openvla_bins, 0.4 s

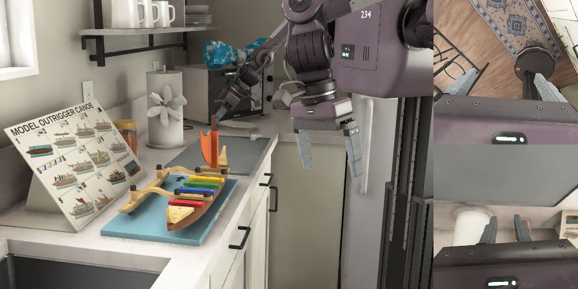R -5 -91 1791, -60 77 19, -2 23 -97, 31. L 205 39 872, 22 96 19, -51 -5 86, 110. Base. Camera 487, 0 -97 -25

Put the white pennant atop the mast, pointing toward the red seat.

147 128 156 129 125 104 71 128 128 128 128 128 128 255 128 128 128
